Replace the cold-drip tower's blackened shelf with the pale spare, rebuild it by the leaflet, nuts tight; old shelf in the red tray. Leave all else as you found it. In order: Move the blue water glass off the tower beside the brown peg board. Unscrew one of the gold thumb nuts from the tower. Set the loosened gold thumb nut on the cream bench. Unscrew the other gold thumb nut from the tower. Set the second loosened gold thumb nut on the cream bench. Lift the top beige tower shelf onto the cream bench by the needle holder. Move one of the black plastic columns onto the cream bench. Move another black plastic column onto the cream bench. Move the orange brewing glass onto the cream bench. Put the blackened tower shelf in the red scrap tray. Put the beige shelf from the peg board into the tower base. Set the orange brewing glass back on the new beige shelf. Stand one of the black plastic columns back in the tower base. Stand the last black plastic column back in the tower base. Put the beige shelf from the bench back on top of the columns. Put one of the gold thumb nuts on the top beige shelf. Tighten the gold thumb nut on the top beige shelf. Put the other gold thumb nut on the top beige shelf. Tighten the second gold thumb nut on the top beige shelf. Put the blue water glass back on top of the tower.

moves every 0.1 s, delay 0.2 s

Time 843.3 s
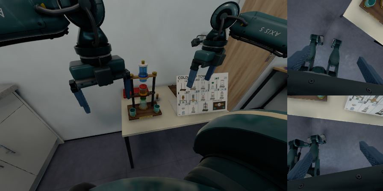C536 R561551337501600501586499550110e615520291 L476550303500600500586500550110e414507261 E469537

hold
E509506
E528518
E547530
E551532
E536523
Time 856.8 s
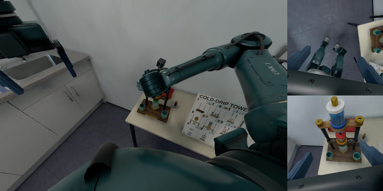C544 R516578343513565575598500482110e579528324 L437541301500600500580500561110e386507249 E482545

B489462531
B489463530
B490465528
B491467527
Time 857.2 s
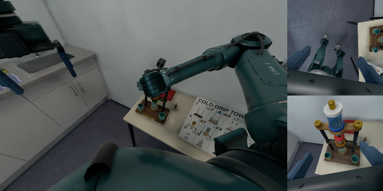C544 R516578343514565575598500482110e579528324 L437541301500600501580500561110e386507249 E482545

B491468526
B492470524
B492472523
B493475521
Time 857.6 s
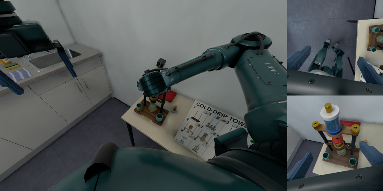C544 R516578343514565575598500482110e579528324 L437541301500600500580500561110e386507250 E482545

B493477519
B494479517
B494482515
B495484513
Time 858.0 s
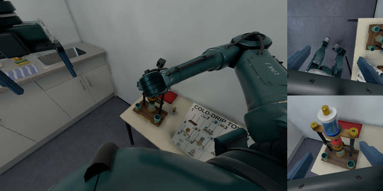C544 R516578343514565575598500482110e578528323 L437541301500600500580500561110e385507250 E482545

B496487511
B497490509
B498493506
B499496503
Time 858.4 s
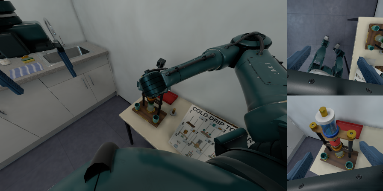C544 R516578343513565575598500482110e578528323 L437541301500600500580500561110e385507250 E482545

hold
hold
hold
R497500509500500500464
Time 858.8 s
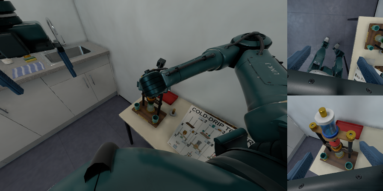C544 R516578343513565575598500482110e578528323 L437541301500600500580500561110e384507251 E482545

R494500518500501500500
R494500520
R495499516
R497499509501500500500
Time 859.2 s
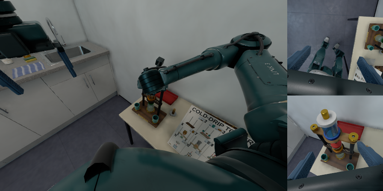C544 R514578348514565575598500481091e577529323 L437541301500600500580500561110e384507251 E482545

hold
R500500501
hold
R501501502
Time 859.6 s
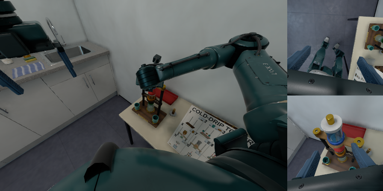C544 R513578351514564575598500481074e577529323 L437541301500600500580500561110e384507251 E482545

R503505510
R505509519500501500500
R506512524e506502498
R506512525
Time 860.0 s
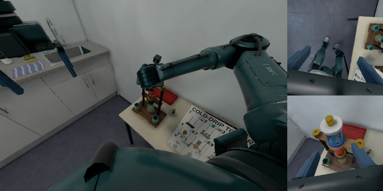C544 R514580355515564575598500481074e578530323 L437541301500600500580500561110e384507251 E482545

R506508525
R505506524499500500500
R504503518
R502501513
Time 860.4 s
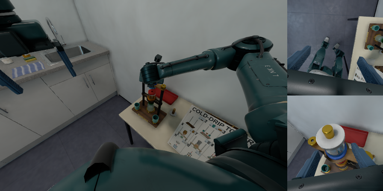C544 R517583366515564575598500480074e581531322 L437541301500600500580500561110e384506251 E482545

R501500507
hold
hold
hold
